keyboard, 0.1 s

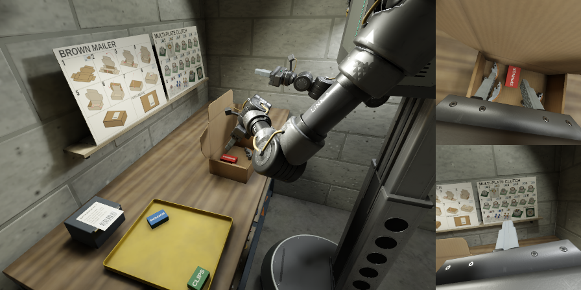R 179 255 1067, -88 -11 46, 48 -13 87, 0. L 44 484 805, -44 86 25, 44 -4 90, 53. Base. Camera 604, -1 52 85, 100 3 0

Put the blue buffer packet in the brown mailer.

L> a12 r1 s25 k1 q2 j1
